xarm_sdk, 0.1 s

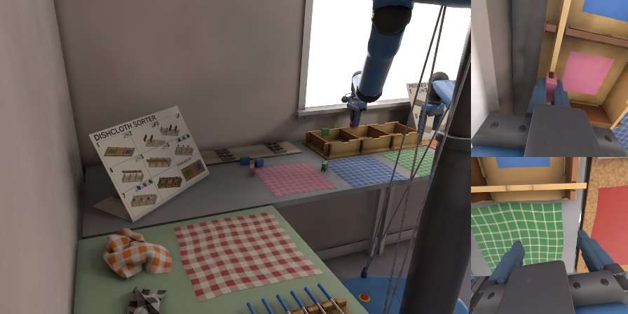R 465 -164 112, 0 0 -100, 50 -86 0, 93. L 621 126 89, 0 0 -100, -93 -36 0, 15. Base. Camera -1168 651 629, 92 4 -38, 4 -100 0
right.set_servo_cartesian([464.6, -163.7, 111.8, 180.0, -0.2, 30.2])
right.set_gripper_position(837)
left.set_servo_cartesian([620.9, 126.3, 89.3, 179.9, -0.1, -68.9])
left.set_gripper_position(137)
base.move(0.0, 0.0, 0.0)

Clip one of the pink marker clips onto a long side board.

right.set_servo_cartesian([464.6, -163.6, 111.8, 180.0, -0.2, 30.2])
left.set_servo_cartesian([621.1, 126.3, 83.9, 180.0, -0.1, -68.9])
left.set_gripper_position(1)
